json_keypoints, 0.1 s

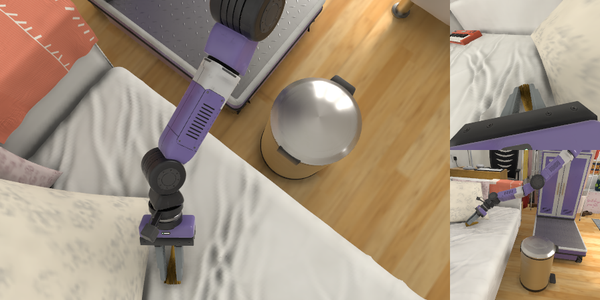R 553 -730 464, 50 -64 -59, -79 -62 0, 24. Camera 584 -560 1306, -13 15 -98, 78 62 -1
{"arm": {"points": [493.1, -653.8, 534.9, 570.0, -716.4, 463.9, 535.2, -743.6, 463.9]}}

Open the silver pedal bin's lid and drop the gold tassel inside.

{"arm": {"points": [493.6, -651.3, 548.1, 566.8, -716.9, 477.1, 539.7, -738.2, 477.2]}}
